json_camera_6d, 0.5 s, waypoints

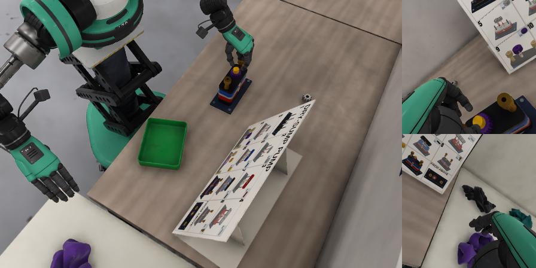R -354 103 855, -1 51 86, 74 58 -34, 96, tips 15 -12 123, 21 106 124, 4 106 125, -13 107 122, -28 104 102. L 122 -229 1141, 2 52 85, -86 -42 28, 12, tips 15 -27 124, 15 -66 125, 6 -43 74, -10 -40 66, -22 -39 60. Base. Camera 997, 1 -51 -86
{"right": {"position": [-0.354, 0.103, 0.855], "rotation": [0.672, -0.632, 0.386, 0.741, 0.581, -0.337], "gripper": 0.096, "thumb": [0.015, -0.012, 0.123], "index": [0.021, 0.106, 0.124], "middle": [0.004, 0.106, 0.125], "ring": [-0.013, 0.107, 0.122], "little": [-0.028, 0.104, 0.102]}, "left": {"position": [0.122, -0.229, 1.141], "rotation": [-0.506, 0.739, -0.444, -0.862, -0.424, 0.277], "gripper": 0.012, "thumb": [0.015, -0.027, 0.124], "index": [0.015, -0.066, 0.125], "middle": [0.006, -0.043, 0.074], "ring": [-0.010, -0.040, 0.066], "little": [-0.022, -0.039, 0.060]}, "base": [0.000, 0.000, 0.000]}

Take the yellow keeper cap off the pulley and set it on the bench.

{"right": {"position": [-0.354, 0.103, 0.855], "rotation": [0.672, -0.632, 0.386, 0.741, 0.581, -0.338], "gripper": 0.096, "thumb": [0.015, -0.012, 0.123], "index": [0.021, 0.106, 0.124], "middle": [0.004, 0.106, 0.125], "ring": [-0.013, 0.107, 0.122], "little": [-0.028, 0.104, 0.102]}, "left": {"position": [0.121, -0.228, 1.145], "rotation": [-0.499, 0.743, -0.446, -0.867, -0.418, 0.273], "gripper": 0.015, "thumb": [0.015, -0.025, 0.125], "index": [0.015, -0.068, 0.125], "middle": [0.006, -0.043, 0.075], "ring": [-0.010, -0.040, 0.066], "little": [-0.021, -0.039, 0.060]}, "base": [0.000, 0.000, 0.000]}
